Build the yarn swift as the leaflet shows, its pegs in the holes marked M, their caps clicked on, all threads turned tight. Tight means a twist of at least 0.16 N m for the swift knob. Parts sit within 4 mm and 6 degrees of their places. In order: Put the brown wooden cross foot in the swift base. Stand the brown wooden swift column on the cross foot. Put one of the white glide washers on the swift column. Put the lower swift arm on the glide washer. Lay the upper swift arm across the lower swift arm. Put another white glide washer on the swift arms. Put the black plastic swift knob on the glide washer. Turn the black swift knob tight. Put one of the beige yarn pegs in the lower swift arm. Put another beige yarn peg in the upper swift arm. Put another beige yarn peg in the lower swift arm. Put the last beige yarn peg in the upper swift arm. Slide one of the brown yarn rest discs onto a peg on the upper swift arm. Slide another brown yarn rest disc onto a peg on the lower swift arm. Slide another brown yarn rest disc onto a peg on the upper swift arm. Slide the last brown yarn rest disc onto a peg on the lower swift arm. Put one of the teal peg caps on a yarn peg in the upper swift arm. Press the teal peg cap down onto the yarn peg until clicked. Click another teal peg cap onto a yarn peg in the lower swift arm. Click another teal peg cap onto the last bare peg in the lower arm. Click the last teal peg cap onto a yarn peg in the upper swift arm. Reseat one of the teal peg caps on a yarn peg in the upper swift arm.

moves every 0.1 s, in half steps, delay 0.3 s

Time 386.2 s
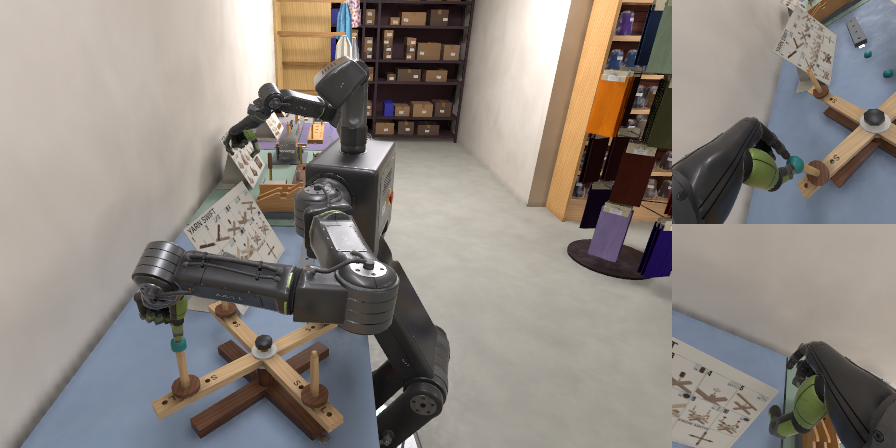C525 R421600600499600499404500527039t515510615i515584615m506543574r490541566l479539560e505573637 L426629407499600501550501413001t515465624i516441626m507457574r490460566l478461559e509588378

hold
Lt500512500i499488500
Lt500515500i499485500
hold
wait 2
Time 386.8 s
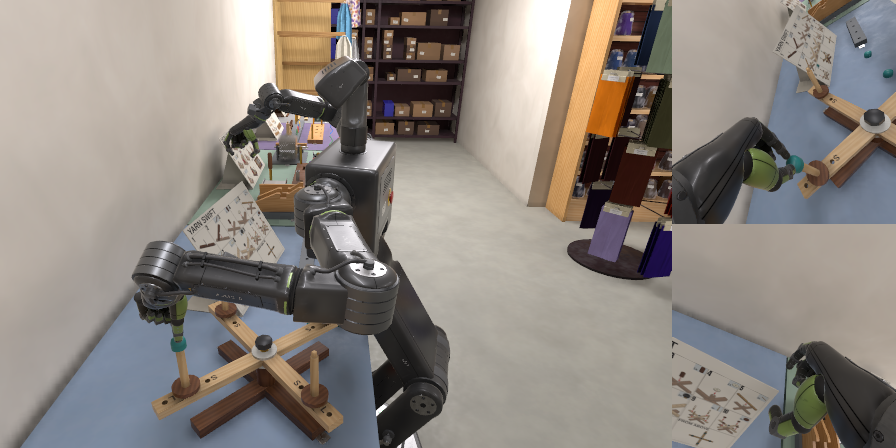C525 R421600600499600499404500527039t515510615i515584615m506543574r490541566l479539560e505573637 L426629407499600501550501413009t515470624i515436626m507457574r490460566l478461559e509588378

hold
hold
hold
hold
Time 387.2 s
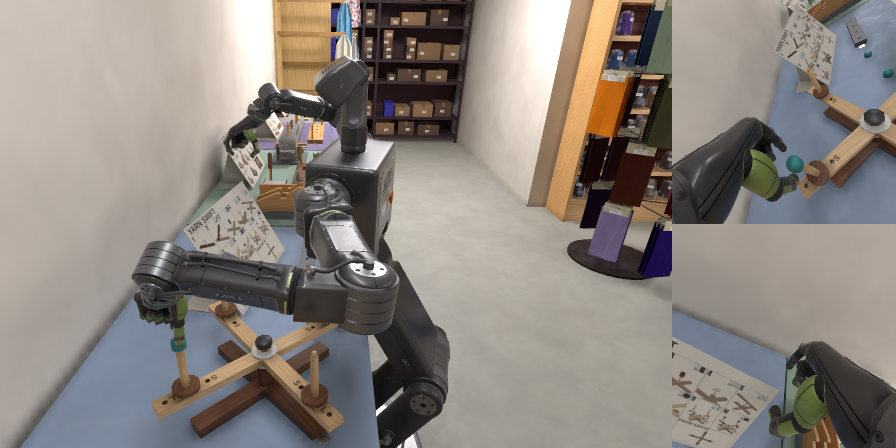C525 R421600600499600499404500527039t515510615i515584615m506543574r490541566l479539560e505573637 L426629407499600501550501413023t515480624i515427626m507457574r490460566l478461559e509588378

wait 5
L501504502
L501516502
L499524503499500498500
L499524503
L499518503
hold
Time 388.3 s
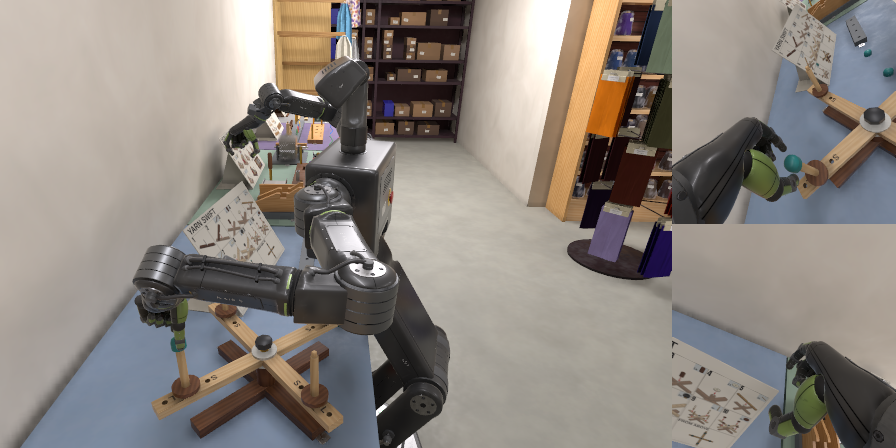C525 R421600600499600499404500527039t515510615i515584615m506543574r490541566l479539560e505573637 L426633408499600500550501413023t515480624i515427626m507457574r490460566l478461559e509588378

hold
hold
L503498501t500495500i500506500
hold
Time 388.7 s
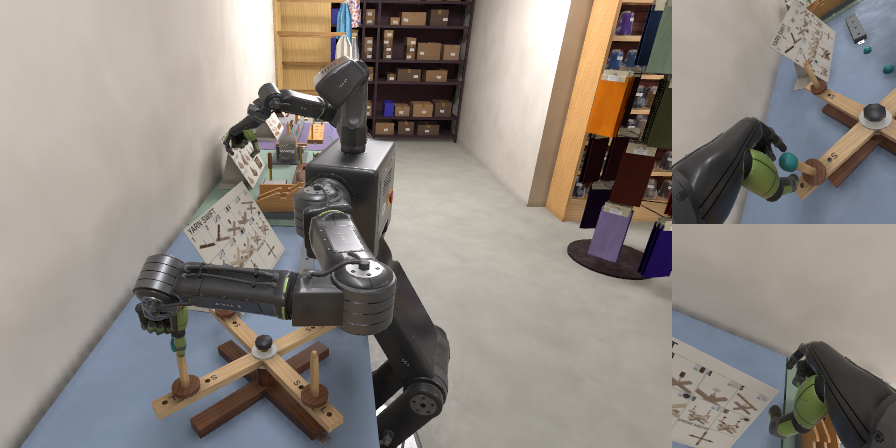C525 R421600600499600499404500527039t515510615i515584615m506543574r490541566l479539560e505573637 L426635408500600500550501413023t515480624i515427626m507457574r490460566l478461559e509588378

Lt500495500i500507499
Lt500496500i500507499
Lt500497500i500506500
Lt500501500i500499500
Lt500496499i501503499m500500499r500500499
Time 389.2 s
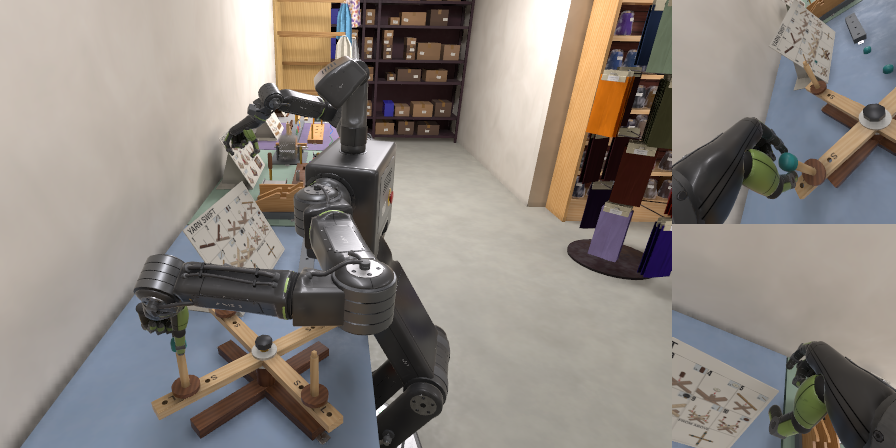C525 R421600600499600499404500527039t515510615i515584615m506543574r490541566l479539560e505573637 L426635408500600500550501413014t515474624i515434625m507457574r490460566l478461559e509588378

Lt500492498i501507498m500500497r500500497l501500498
Lt501489497i502510497
Lm500500497r500500497l501500497
L501498502t501489498i501510497m500500497r500500497
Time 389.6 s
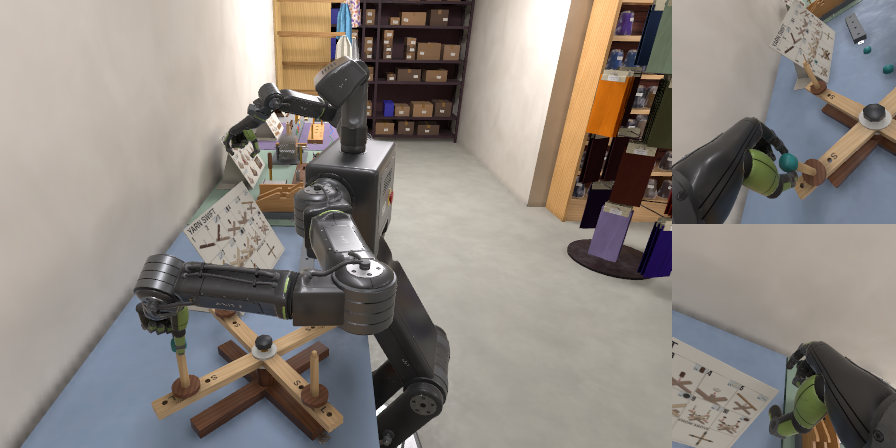C525 R421600600499600499404500527039t515510615i515584615m506543574r490541566l479539560e505573637 L426635408500600500550501413013t515474624i515435625m507457573r490460565l478460559e509588378

Lm500500497r500500497l501500498
Lm500500497r500500497l500500498
Lm500500497r500500497l500500498
hold
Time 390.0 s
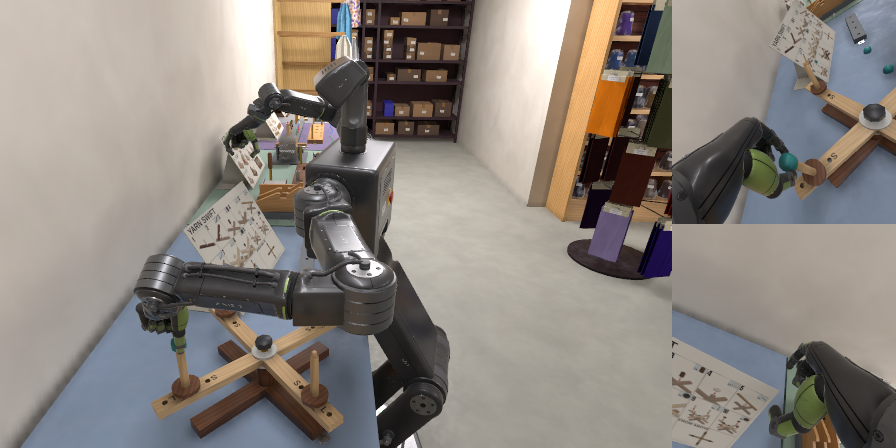C525 R421600600499600499404500527039t515510615i515584615m506543574r490541566l479539560e505573637 L426635408500600500550501413012t515473624i515436625m507457569r490460561l479460556e509588378

L501496502m500500497r500499498l500499498
L500494500
L500490500
L503490501m500499498r500499499l500499498
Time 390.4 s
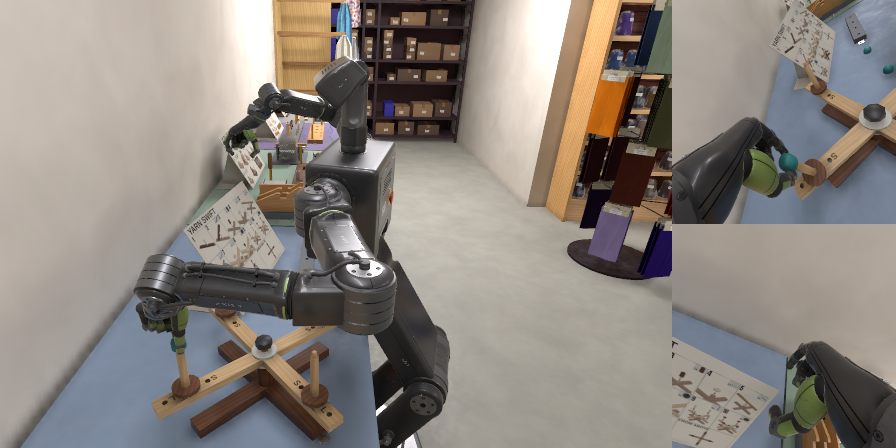C525 R421600600499600499404500527039t515510615i515584615m506543574r490541566l479539560e505573637 L426635408500600500550501413012t515473624i515436625m507456566r490460559l479460553e509588378

L503492501
hold
Lm500499499r499499499
hold
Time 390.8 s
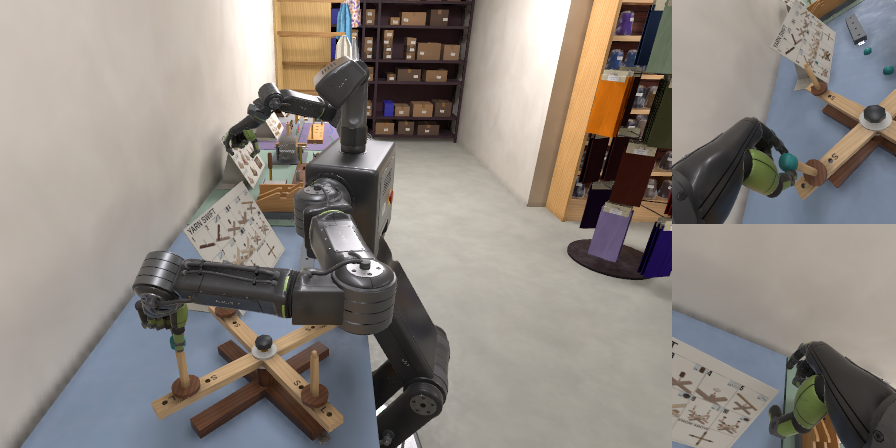C525 R421600600499600499404500527039t515510615i515584615m506543574r490541566l479539560e505573637 L426634408500600500550501413012t515473624i515436625m507456563r490459557l478459551e509588378

hold
L501486502
L501474502
L494474502
L491484503
L491492503
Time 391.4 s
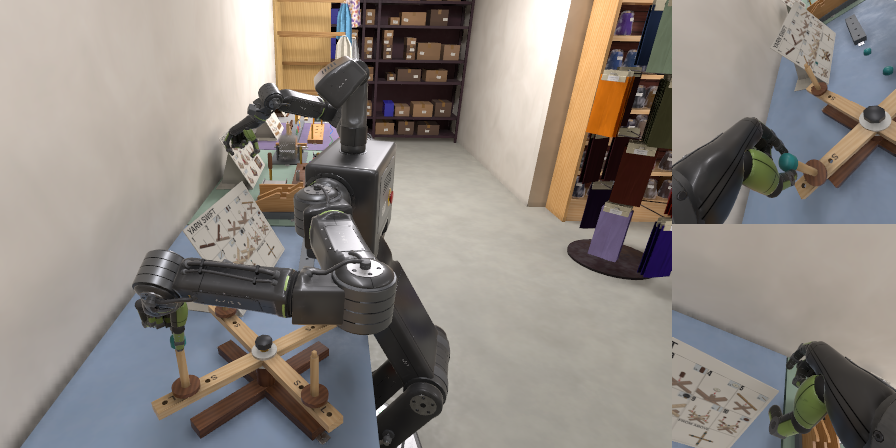C525 R421600600499600499404500527039t515510615i515584615m506543574r490541566l479539560e505573637 L426632408499600500550501413013t515473624i515436625m507455562r490458556l478459551e509587378

hold
hold
L503498501
hold
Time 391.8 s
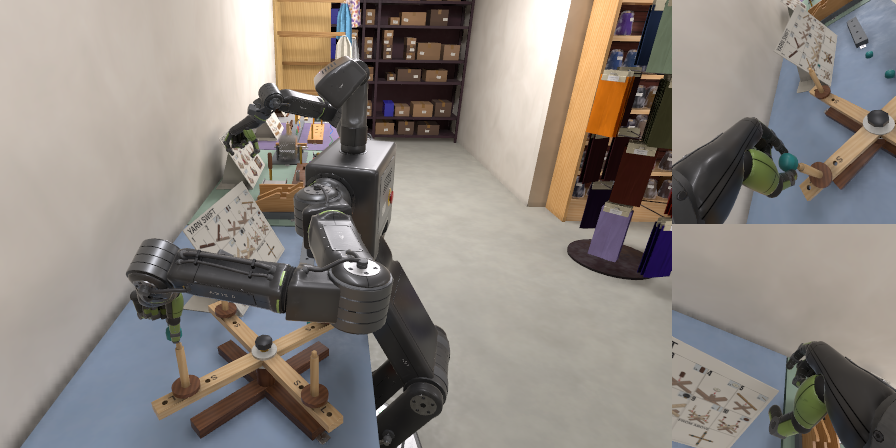C525 R421600600499600499404500527039t515510615i515584615m506543574r490541566l479539560e505573637 L424629408500600500550501413013t515473624i515436625m507455562r490458556l478459551e507587378

hold
L508510499
L515522499
L511524501t502489498r500499499
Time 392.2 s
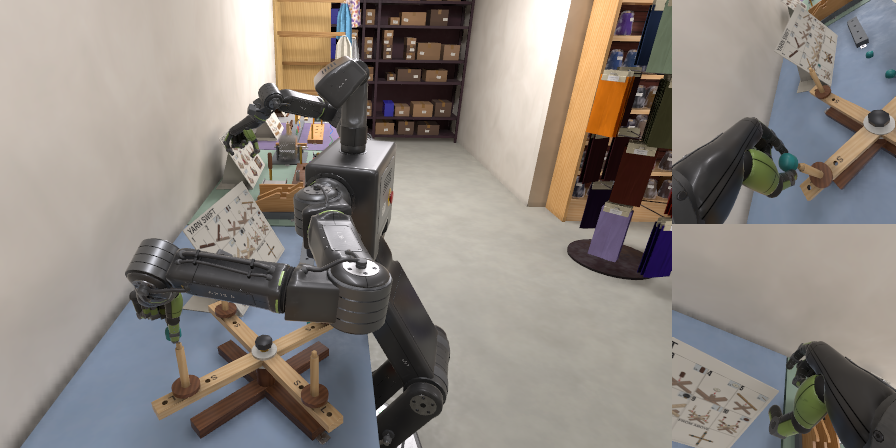C525 R421600600499600499404500527039t515510615i515584615m506543574r490541566l479539560e505573637 L424629408500600500550501413013t515473624i515436625m507455562r490458556l478459551e507587378

L505520502
L501518502
L501516502
hold
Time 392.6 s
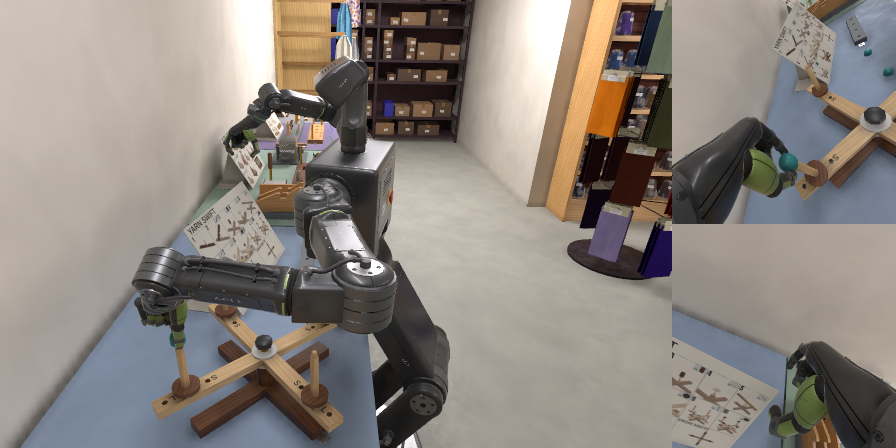C525 R421600600499600499404500527039t515510615i515584615m506543574r490541566l479539560e505573637 L426633408500600500550501413013t515473624i515436625m507455562r490458556l478459551e509587378

hold
hold
Lt501490497i501509498
Lt501495499i501504499
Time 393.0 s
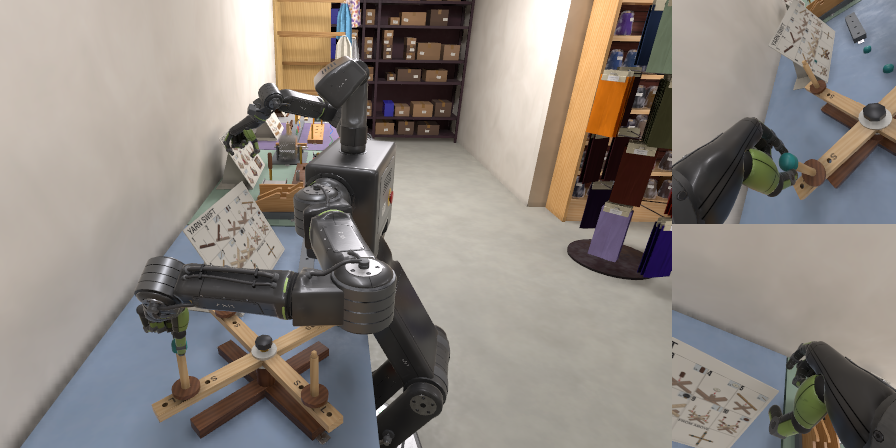C525 R421600600499600499404500527039t515510615i515584615m506543574r490541566l479539560e505573637 L426636408500600500550500413013t516473625i515436625m507455562r490457556l478459551e509587378

Lt500501500i500500499
Lt500503500i500498500
Lt500503500i500498500
hold
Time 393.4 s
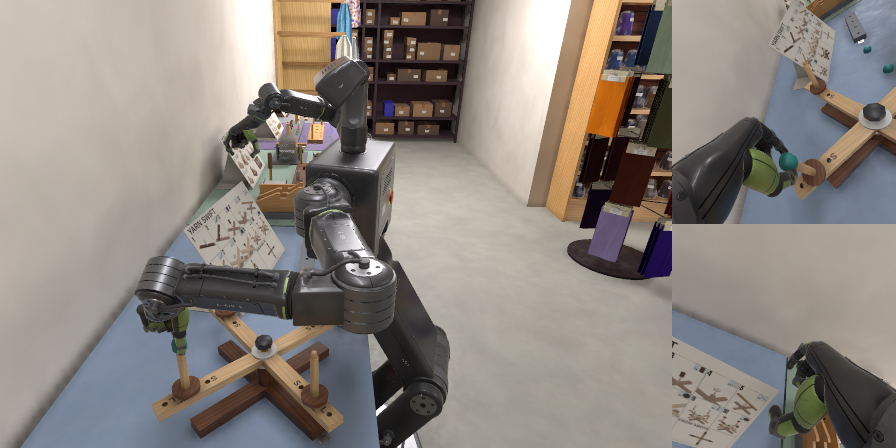C525 R421600600499600499404500527039t515510615i515584615m506543574r490541566l479539560e505573637 L426636408500600500550500413013t516473624i515435625m507455562r490457556l478459551e509587378

Lm500500501r500500501
L502496499i500499500m500501505r500501502l500501501
L502494499t499500500m500501506r500502506l500502505
L501488502i500499500m499500506r500501504l500501504
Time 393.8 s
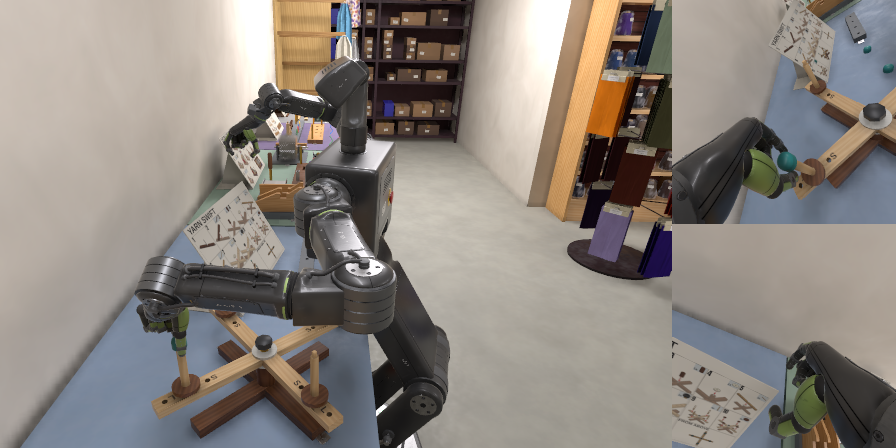C525 R421600600499600499404500527039t515510615i515584615m506543574r490541566l479539560e505573637 L426636408500600500550500413017t516476624i515433625m507455562r490457556l478459551e509587378

L501480502m499499504l501501506
L501476502m500500502r500502503
L503474501m500500502r500502504l501501504e502508499
L501480502m500500502l500500502e502508499
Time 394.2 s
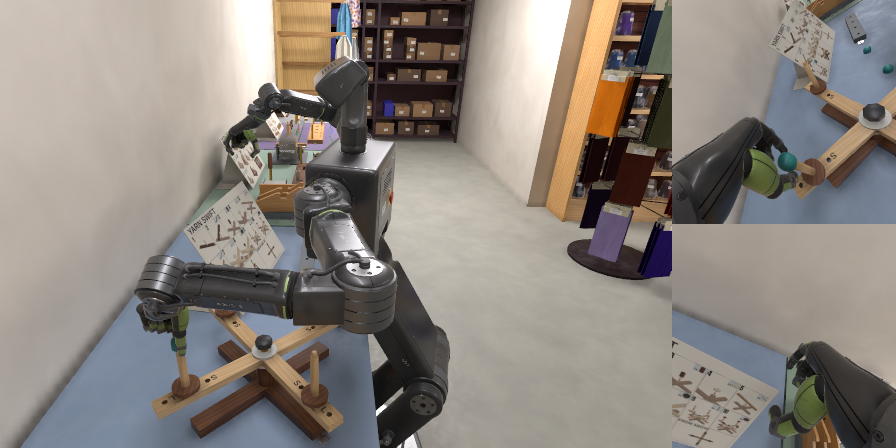C525 R421600600499600499404500527039t515510615i515584615m506543574r490541566l479539560e505573637 L426635408499600500550501413018t515476624i515431625m506456569r490459561l478460555e509587378

Lm500500502r500500502
Lm500500502
L500498500r500499501
Lt500499500m500501502r500499501
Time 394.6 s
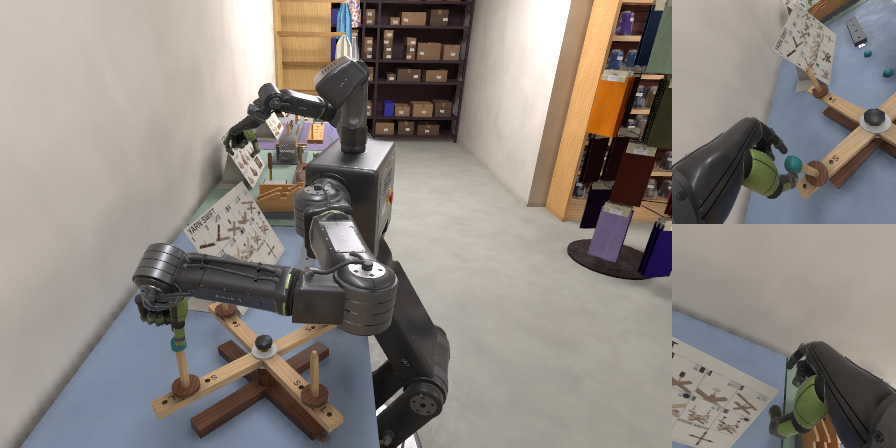C525 R421600600499600499404500527039t515510615i515584615m506543574r490541566l479539560e505573637 L426630408499600500550501413018t515476624i515431625m506456571r490461564l479461559e509588378

Lt500489500i501510501
hold
Lt500498500i500502500
Lt501486496i501513495m500500499r500500499l501500499
Lt500499499i500503499m500500501r500500501l501500500
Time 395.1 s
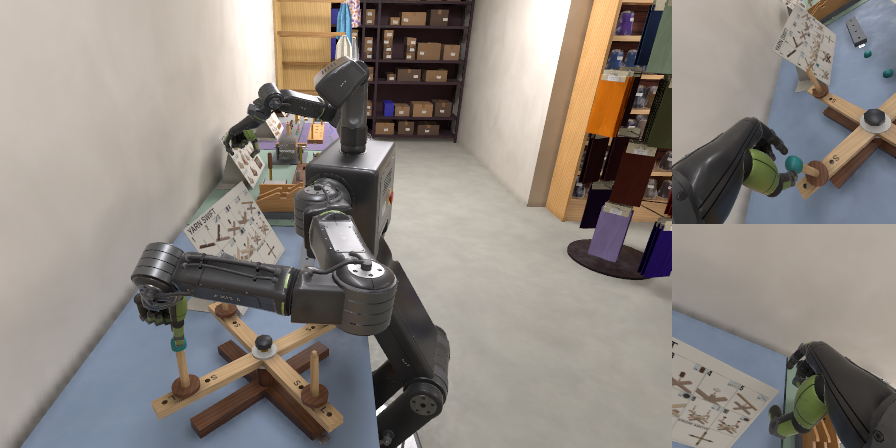C525 R421600600499600499404500527039t515510615i515584615m506543574r490541566l479539560e505573637 L426630408500600500550501413006t515468625i516438626m506457574r490460566l478461559e509588378

Lt501488496i502514496m500500499r500500499l500500499
Lt502481492i504520491m500500497r500500497l500500498
Lt504471486i506529484r500500497
Lt503481492i504518491m500500497r500500497l501499497
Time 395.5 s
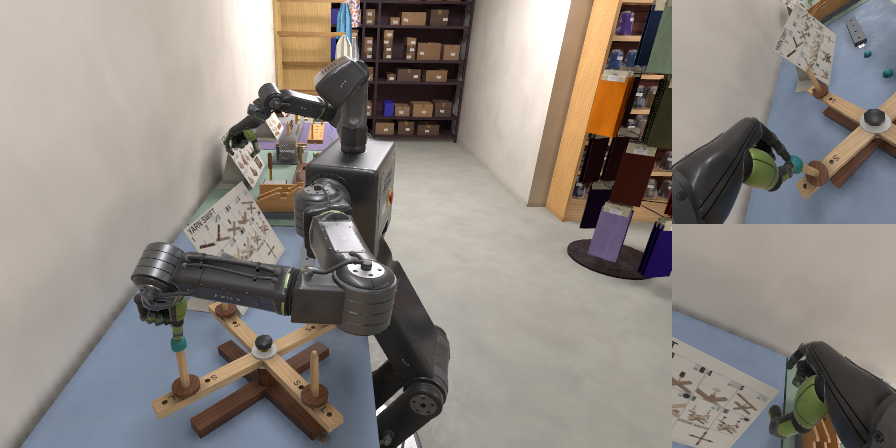C525 R421600600499600499404500527039t515510615i515584615m506543574r490541566l479539560e505573637 L426630408500600500550501413000t515462623i516446624m506457574r490460566l479461559e509588378

Lt502485494i503515493m500500497r500500497
Lt501501501i500498501m500500503r500500503l500500503
L500496500t500506503i499492503m500501503r500500502l500502503
Lt500506502l500501503
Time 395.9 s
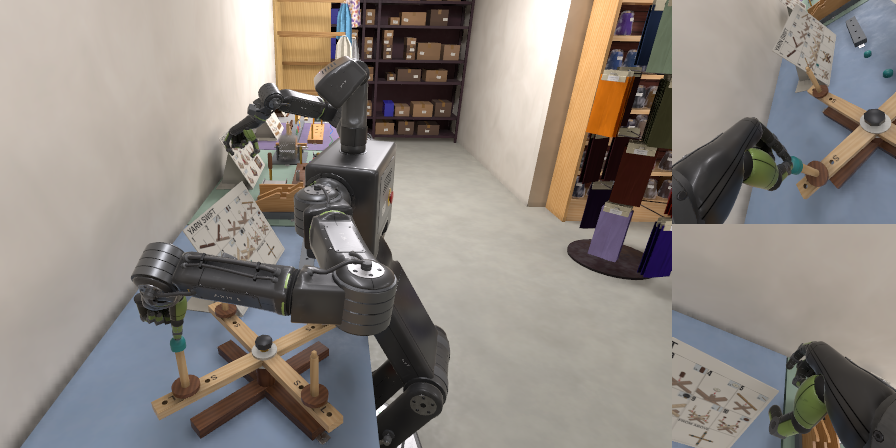C525 R421600600499600499404500527039t515510615i515584615m506543574r490541566l479539560e505573637 L426630408500600500550501413000t515458622i517449623m506456570r490460562l479460556e509588378

Lm500500502r500500502l500500501
L501500502i499497500
L501506502m500499501l500500501
L500514500
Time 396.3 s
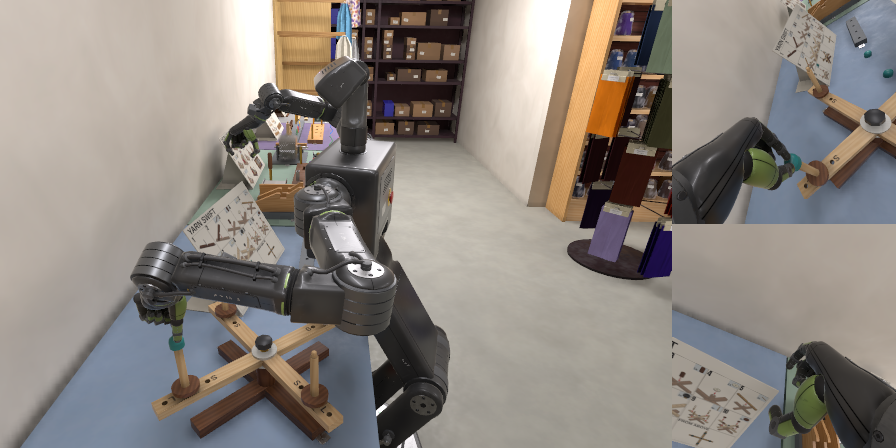C525 R421600600499600499404500527039t515510615i515584615m506543574r490541566l479539560e505573637 L426630408500600500550501413000t515464624i516442626m506457573r490460564l479461559e509588378

L499518498
L499518498
L499520498i499498501
L499522498
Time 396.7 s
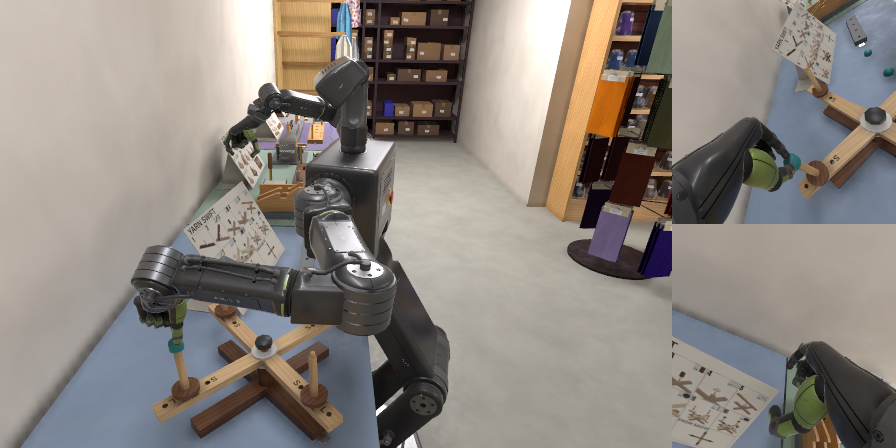C525 R421600600499600499404500527039t515510615i515584615m506543574r490541566l479539560e505573637 L425632408499600501550501413000t515465624i516442625m507456574r490460566l478461560e508588378

L499524498i499494502
L501528497i498491503
L503534497i498489504
L505534496i497487505
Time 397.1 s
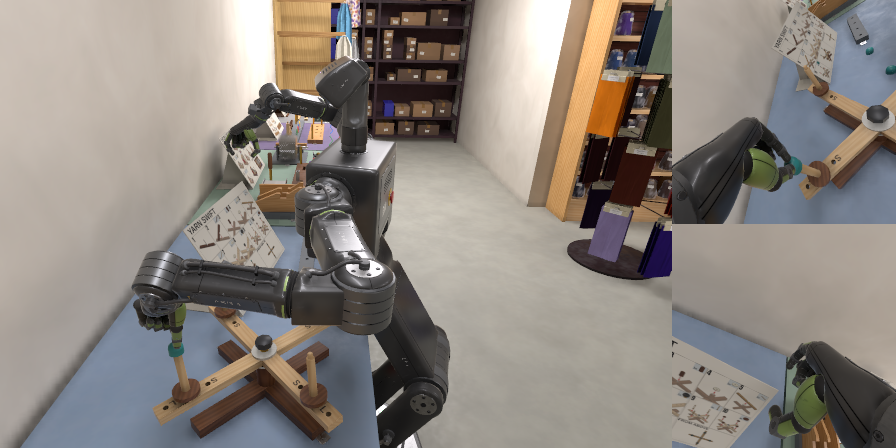C525 R421600600499600499404499527039t515510615i515584615m506543574r490541566l479539560e505573637 L425634408498600501550502413000t515465624i517448623m507456574r490460566l478461560e508588378

L505534496t500498500i497485505
L505526496i497482506
L504516494i496480506
L504508494t500498500i496480505
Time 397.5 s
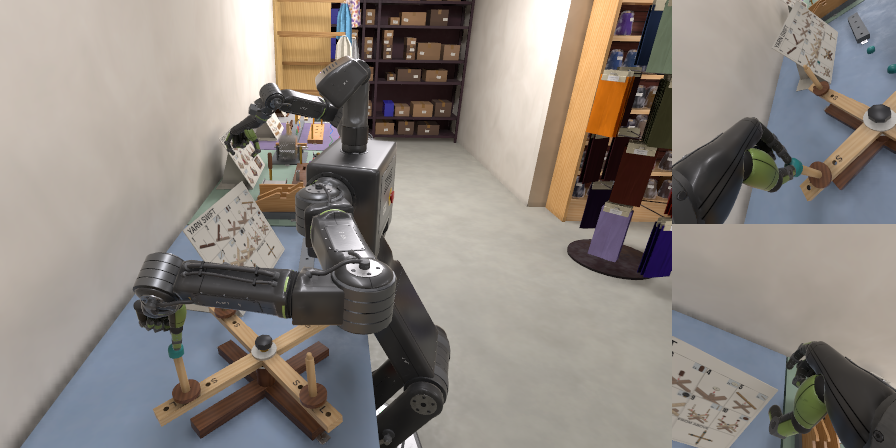C525 R421600601499600499404499527039t515510615i515584615m506543574r490541566l479539560e505573637 L424634408497600501550502414000t515466625i517450623m507456574r490460566l478461560e508588378

L505500496t500499500i498485502
L503476501t500501500i500499499
L504466505t500501500i501508498
L504472505i502508497
